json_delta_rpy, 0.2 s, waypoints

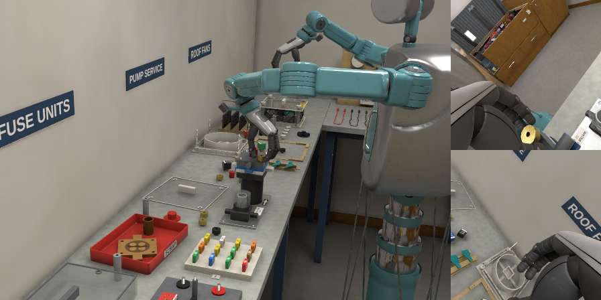R 473 -339 345, 1 0 -100, 97 26 0, 36, tips 14 21 124, 24 72 125, 6 73 125. L 455 201 178, 5 -1 -100, 97 -24 5, 27, tips 16 -26 124, 24 -68 126, 6 -68 125. Base. Camera 190 1695 699, 23 -92 -32, -97 -26 4

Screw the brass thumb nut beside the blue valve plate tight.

{"right": {"position": {"x": 0.0, "y": -0.1, "z": -0.1}, "thumb": {"thumb_x": 0.1, "thumb_y": -0.2, "thumb_z": 0.0}, "index": {"index_x": 0.0, "index_y": 0.1, "index_z": 0.0}, "middle": {"middle_x": 0.0, "middle_y": 0.1, "middle_z": 0.0}}, "left": {"position": {"x": -0.8, "y": -0.6, "z": 0.0}, "rotation": {"roll": -1.1, "pitch": 0.1, "yaw": 21.0}, "grip": 0.30, "thumb": {"thumb_x": -1.0, "thumb_y": 0.6, "thumb_z": 0.0}, "index": {"index_x": 0.0, "index_y": -0.3, "index_z": 0.1}, "middle": {"middle_x": 0.0, "middle_y": -0.2, "middle_z": 0.0}}, "base": {"forward": 0.0, "left": -0.1, "turn_left": 0.0}}
